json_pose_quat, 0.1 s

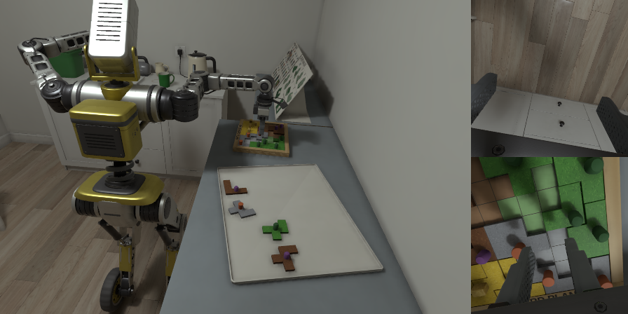R 299 -502 75, 0 0 -100, -100 3 0, 34. L 469 254 195, 0 0 -100, 0 100 0, 110. Base. Camera -833 -462 644, 84 5 -54, 9 -99 4
{"right": {"position": [0.299, -0.502, 0.075], "rotation": [0.001, 0.696, -0.719, 0.001], "gripper": 0.034}, "left": {"position": [0.469, 0.254, 0.195], "rotation": [0.000, 0.000, 1.000, 0.000], "gripper": 0.110}, "base": [0.000, 0.000, 0.000]}

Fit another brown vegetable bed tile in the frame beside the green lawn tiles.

{"right": {"position": [0.241, -0.509, 0.076], "rotation": [0.001, 0.695, -0.719, -0.001]}}
